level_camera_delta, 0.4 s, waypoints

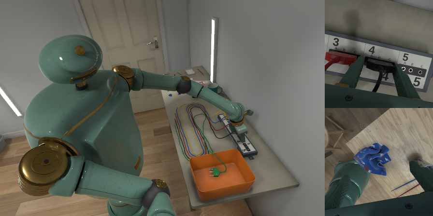R -62 632 22, 0 100 0, -24 0 -97, 110. L 338 795 731, 26 97 4, 14 1 -99, 54. Base. Camera 839, -8 59 80, 99 14 0

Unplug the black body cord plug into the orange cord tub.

R500500500 L499501500500500500480 B500500500
